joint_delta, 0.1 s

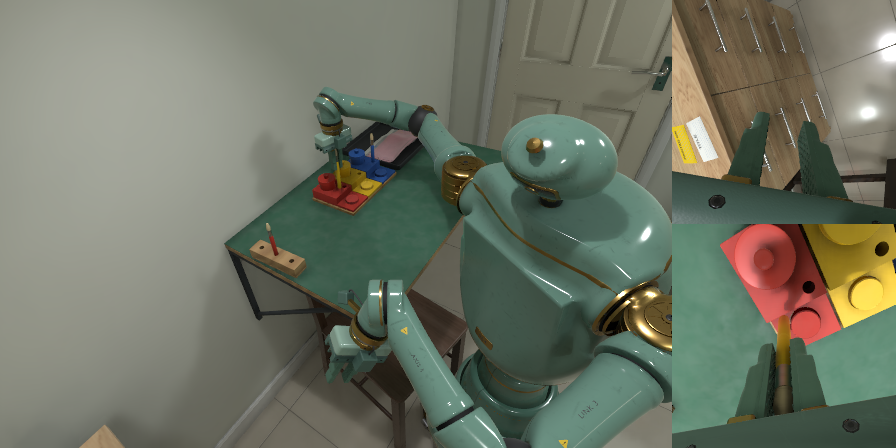R joints 96 109 -70 95 -141 140 8, 250 -637 1113, 1 0 -100, -96 -27 -1, 12. L joints 86 15 -72 104 97 -124 26, 516 6 1068, 50 -6 -86, -86 11 -50, 25. Torso joints 336. Base. Camera 590 390 1782, -22 -73 -65, -92 38 -12

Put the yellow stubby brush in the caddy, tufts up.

R441559522485563440477497 L497500500499497501499500 T502 B500500500
